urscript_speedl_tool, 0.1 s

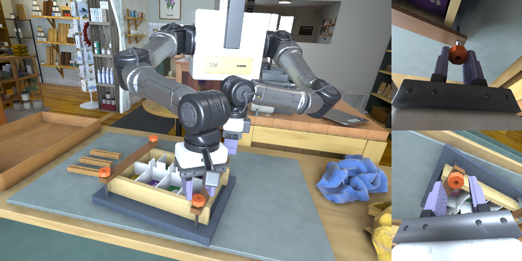R 23 304 403, 0 100 0, -95 0 -32, 39. L 121 310 617, 0 100 0, 16 0 99, 26. Base. Camera 454, 2 39 92, 100 -6 0

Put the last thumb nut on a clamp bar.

speedl(in_tool([0.000, 0.000, 0.000, 0.00, 0.00, 0.00]), a=5) # right
rq_move(148) # right
speedl(in_tool([0.000, 0.000, 0.000, 0.00, 0.00, 0.00]), a=5) # left
rq_move(205) # left
set_base([0.000, 0.000, 0.00])
